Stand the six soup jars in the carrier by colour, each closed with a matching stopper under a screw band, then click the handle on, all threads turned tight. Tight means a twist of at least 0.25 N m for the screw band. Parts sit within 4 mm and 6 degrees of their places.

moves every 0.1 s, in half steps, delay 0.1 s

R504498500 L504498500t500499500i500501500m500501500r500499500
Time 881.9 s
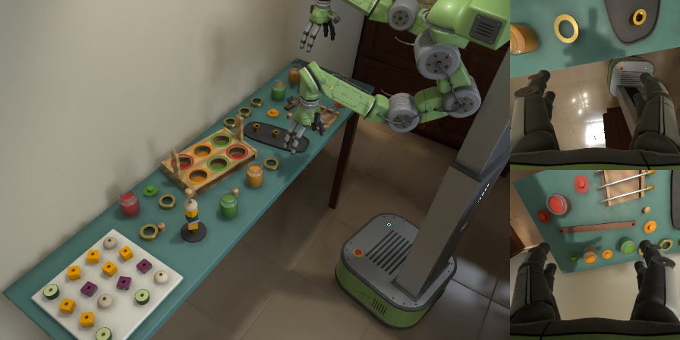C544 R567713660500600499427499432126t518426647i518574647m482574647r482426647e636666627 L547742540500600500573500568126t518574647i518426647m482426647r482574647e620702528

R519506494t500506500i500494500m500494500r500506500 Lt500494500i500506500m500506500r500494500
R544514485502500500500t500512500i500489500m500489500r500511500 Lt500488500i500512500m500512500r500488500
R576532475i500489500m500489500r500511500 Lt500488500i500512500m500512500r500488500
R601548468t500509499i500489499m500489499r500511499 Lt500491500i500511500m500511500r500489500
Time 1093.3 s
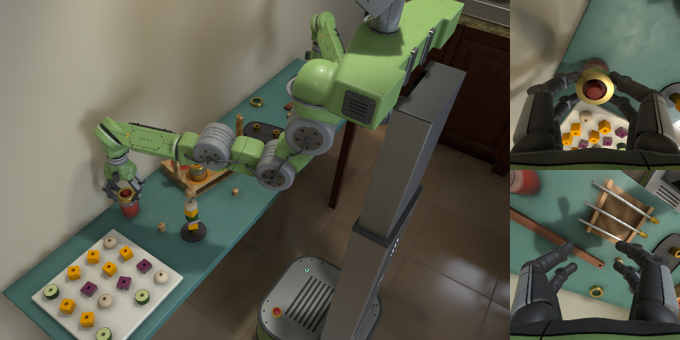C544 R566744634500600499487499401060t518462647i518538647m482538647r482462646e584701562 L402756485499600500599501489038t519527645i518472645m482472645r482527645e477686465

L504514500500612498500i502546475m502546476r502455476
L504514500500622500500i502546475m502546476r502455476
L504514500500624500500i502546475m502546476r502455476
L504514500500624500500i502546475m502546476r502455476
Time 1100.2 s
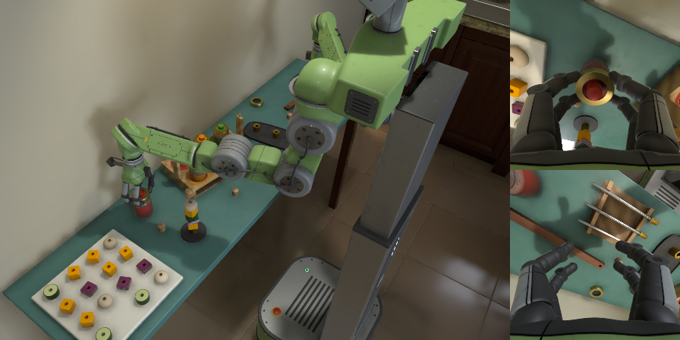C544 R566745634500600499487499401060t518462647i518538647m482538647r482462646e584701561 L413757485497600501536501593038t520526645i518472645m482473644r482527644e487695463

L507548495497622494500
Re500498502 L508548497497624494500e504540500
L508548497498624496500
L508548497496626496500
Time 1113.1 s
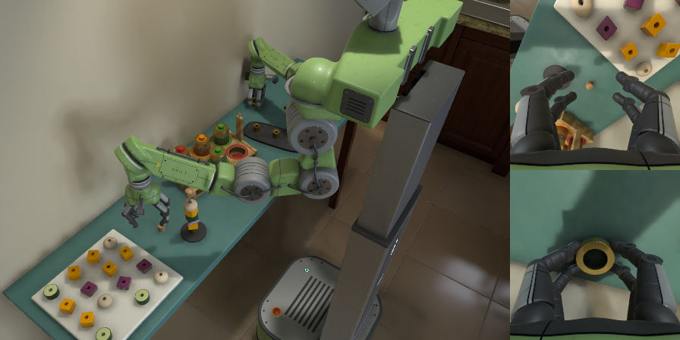C544 R507775641500600500475500403039t520473646i518528646m482528646r482473645e554704580 L428744451500600500400500492060t519538647i518462647m482462646r482538647e502702450

hold
R506496499500498500500
R525484503500486500500
R550470510500472500500
R579458517500454500500
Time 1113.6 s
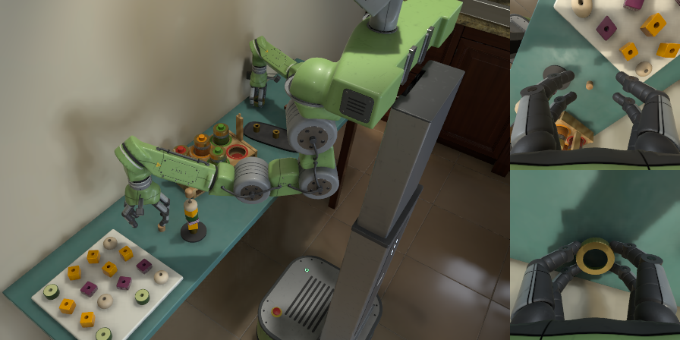C544 R510773642500600500482500402039t519473646i518528646m482528646r482473645e555704579 L427744451500600500400500492060t519538647i518462647m482462646r482538647e502702450

R599450522500442498500
R612448525500434498500
R614448527500432498500
R614452527498430498500
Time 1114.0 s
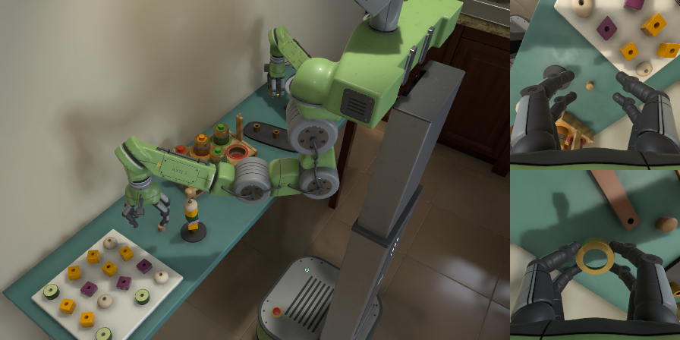C544 R529764646499600501523501403039t519473646i518528646m482528646r482473645e565705578 L428744451500600500400500492060t519538647i518462647m482462646r482538647e502702450

R612454527498430498500
R614454527500430498500
R616454527500430498500
R616456525500430498500
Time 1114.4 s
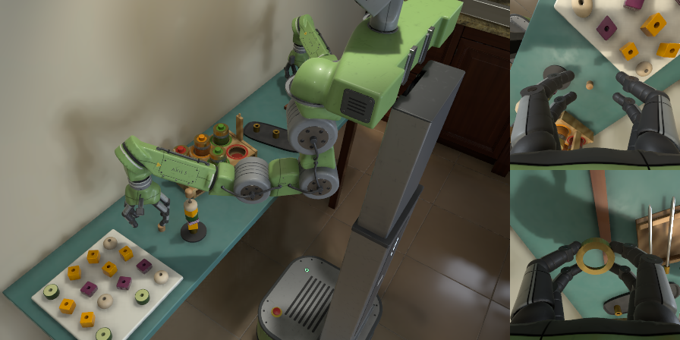C544 R552754652499600500566501425039t519473646i518528646m482528646r482473645e575700579 L428744451500600500400500492060t519538647i518462647m482462646r482538647e502702450

R616460525500428498500
R616462525500428498500
R614464527500428498500
R616468527500428498500
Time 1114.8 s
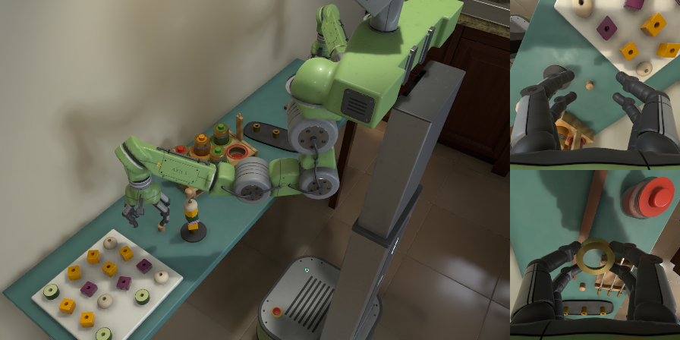C544 R576746658499600500594501466039t519473646i518528646m482528646r482473645e584693581 L428744451500600500400500492060t519538647i518462647m482462646r482538647e502702450

R614476527500428498500
R601490522500438498500
R579502517500450498500
R547510508500470500500
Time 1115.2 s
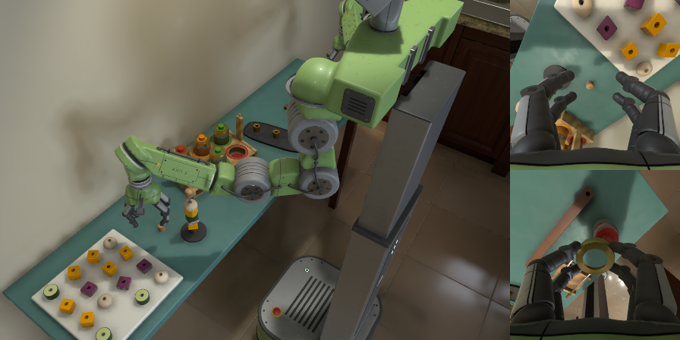C544 R597743663499600500599501512039t519473646i518528646m482528646r482473645e593686586 L428744451500600500400500492060t519538647i518462647m482462646r482538647e502702450

R521512504502486500500
R506510499i501454476m501454476r501544477
Ri501454476m501454476r501544477
Ri501454476m501454476r501544477
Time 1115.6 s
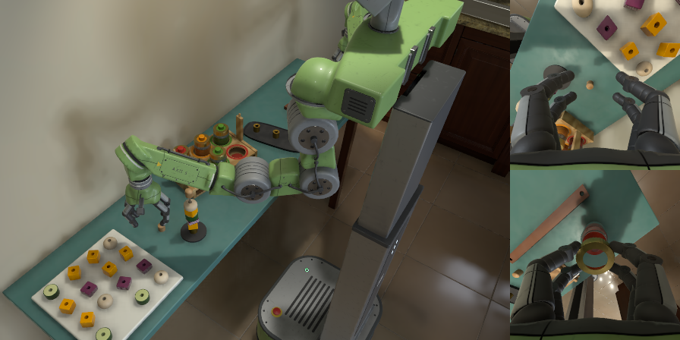C544 R602745665499600500598501522039t519473646i518528646m482528646r482473645e596686587 L428744451500600500400500492060t519538647i518462647m482462646r482538647e502702450

Ri501454476m501454476r501544477
Ri501454476m501454476r501544477
Ri501454476m501454476r502544477
Ri502454476m502454476r502544477
Ri502454476m502454476r502544477
Ri502454476m502454476r502544477
R500498496i502454476m502454476r502544477
Ri502454476m502454476r502544477
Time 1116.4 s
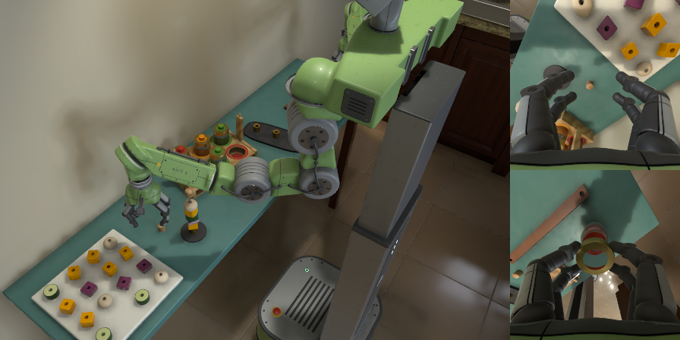C544 R602745664500600500598500521039t519473646i518528646m482528646r482473645e596686587 L428744451500600500400500492060t519538647i518462647m482462646r482538647e502702450

Ri502454476m502454476r502544477
Ri502454476m502454476r502544477
Ri502454476m502454476r502544477
R500506500i502454476m502454476r502544477
R498520502i502454476m502454476r502544477
R498536502i502454476m502454476r502544477
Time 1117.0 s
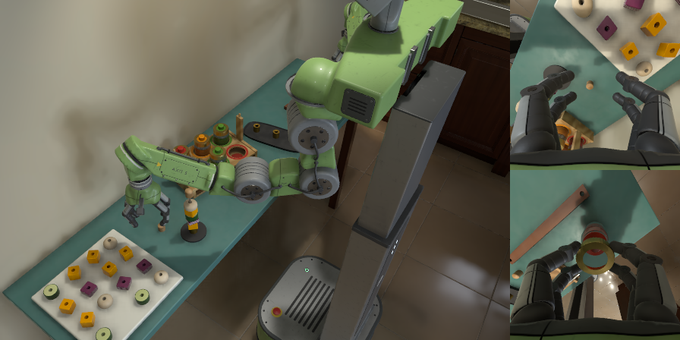C544 R602746665500600500598500521039t519473646i518528646m482528646r482473645e596686587 L428744451500600500400500492060t519538647i518462647m482462646r482538647e502702450

R500544500i502454476m502454476r502544477
R500540498500500500500i502454476m502454476r502544477
R502526498i502454475m502454476r502544477
R502518496i502454475m502454476r502544477
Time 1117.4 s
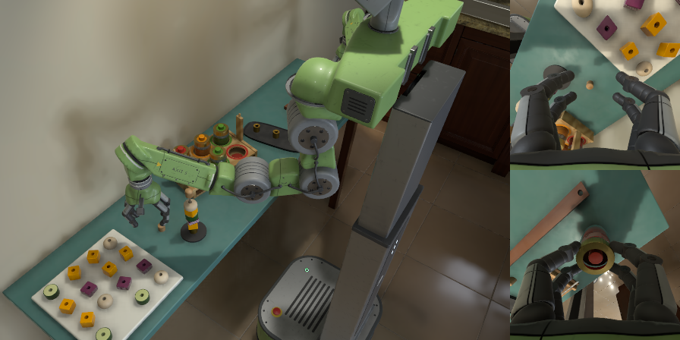C544 R601755665500600500598500521039t519473646i518528646m482528646r482473645e596690588 L428744451500600500400500492060t519538647i518462647m482462646r482538647e502702450

R501518494t498532486i502454475m502454476r502544477
R499516494i502454475m502455476r502544477
Ri502454475m502454476r502544477
Ri502454475m502454476r502543478
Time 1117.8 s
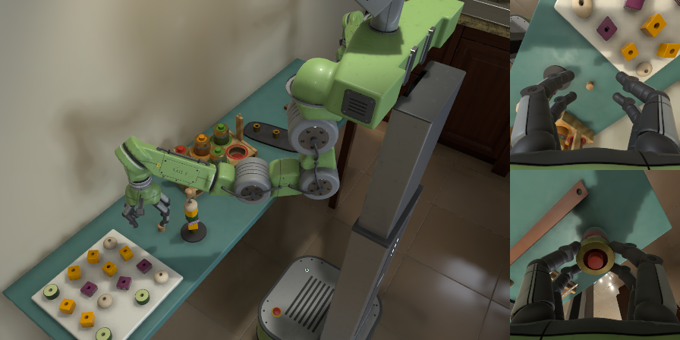C544 R601756665500600501598500521039t519474646i518529646m482528646r482474645e596692588 L428744451500600500400500492060t519538647i518462647m482462646r482538647e502702450

Ri502454475m502454476r502543478
Ri502454475m503454476r503543478
R500514496498516498500i503454475m503454476r503543478
R500514496498548500500i503454475m503454476r503543478
R500514496498582500500i503454475m503454476r503543478
